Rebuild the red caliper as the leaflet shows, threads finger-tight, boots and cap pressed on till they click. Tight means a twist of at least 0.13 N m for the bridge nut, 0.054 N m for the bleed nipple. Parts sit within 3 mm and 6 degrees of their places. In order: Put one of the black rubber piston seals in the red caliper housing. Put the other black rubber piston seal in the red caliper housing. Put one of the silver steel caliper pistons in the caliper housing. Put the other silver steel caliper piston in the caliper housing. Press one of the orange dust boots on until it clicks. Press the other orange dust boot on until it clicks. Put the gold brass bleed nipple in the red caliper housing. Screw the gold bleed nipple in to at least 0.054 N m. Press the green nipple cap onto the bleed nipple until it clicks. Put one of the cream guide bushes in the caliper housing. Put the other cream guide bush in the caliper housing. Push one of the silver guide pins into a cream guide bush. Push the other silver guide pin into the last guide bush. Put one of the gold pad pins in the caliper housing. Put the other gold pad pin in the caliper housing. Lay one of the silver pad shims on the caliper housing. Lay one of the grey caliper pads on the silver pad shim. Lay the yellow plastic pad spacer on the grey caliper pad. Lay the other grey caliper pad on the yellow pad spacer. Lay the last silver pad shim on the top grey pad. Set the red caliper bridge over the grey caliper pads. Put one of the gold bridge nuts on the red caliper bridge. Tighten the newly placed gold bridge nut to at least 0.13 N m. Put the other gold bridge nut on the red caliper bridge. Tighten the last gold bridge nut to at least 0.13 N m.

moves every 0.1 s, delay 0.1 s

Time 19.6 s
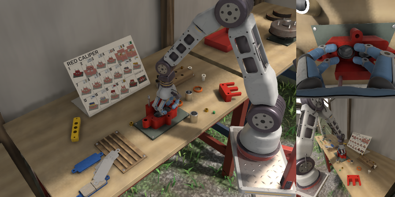C538 R510720511500600500424500435038t518473631i518528631m482527630r482475631e565586480

Ri500498500
hold
hold
hold
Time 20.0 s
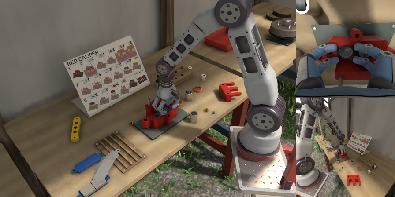C538 R510720511500600500424500435036t518474631i518527631m482527630r482474631e565586480

hold
R500500501
R499500502t500501500i500498500m500498500r500502500
Rr500501500
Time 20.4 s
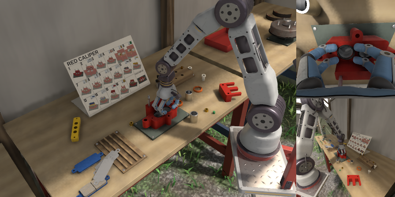C538 R510720511500600500424500434036t518474631i518526631m482526630r482474631e565586480

Rm500499500
Ri500499500m500499500r500501500
hold
Ri500499500m500499500
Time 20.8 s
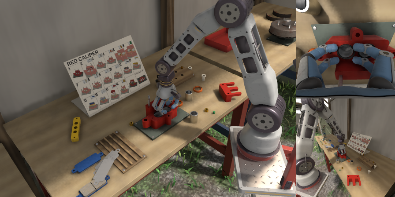C538 R510720512500600500424500434033t518475631i518525631m482525630r482476631e565586480

Rt500501500i500498500r500501500
Rm500499500
Rr500501500
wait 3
Rt500499500i500502500m500502500r500498500
Rt500498500i500503500r500497500
Rm500502500r500497500
hold
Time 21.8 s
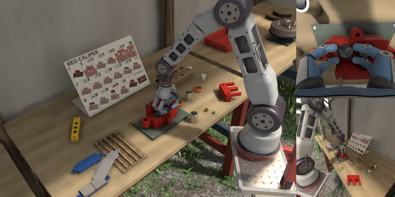C538 R510720512500600500424500435033t518475631i518524631m482525630r482476631e565586480

Rm500501500
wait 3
R500492500
R501482500
R501473500
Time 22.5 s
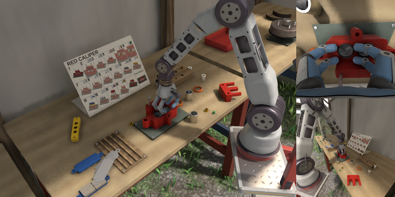C538 R510717512500600500424500435036t518474631i518526631m482526630r482474631e566586480

R500469500
R500472500
R500480500
R500490500
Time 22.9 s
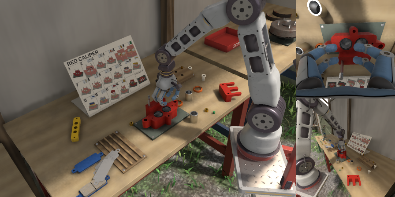C538 R510706512500600500424500435036t518474631i518526631m482526630r482474631e573582476

hold
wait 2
Rt500495505i500506505m500506506r500494506
Rt500480514i500520514m500520514r500480514
Rt500468516i500537516m500537516r500463516
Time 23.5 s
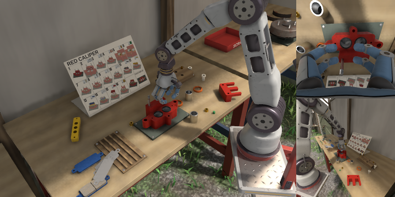C538 R510704512500600500424500435038t518473632i518527632m482527632r482473632e575582475

Rt500461510i500541510m500540510r500460510
hold
Rt500484499m500514499r500486499
Ri500504499
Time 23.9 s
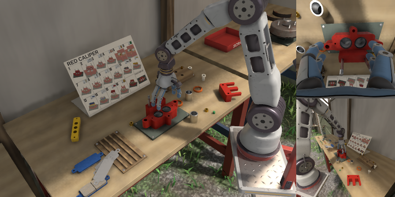C538 R510704512500600500424500435122t518432648i518570647m482570647r482430647e575582475

Rt500497499
R501500500t500504500i500499500m500498500r500502500
R507500499t500508500i500495500m500494500r500506500
R516501498t500510500i500491500m500491500r500509500
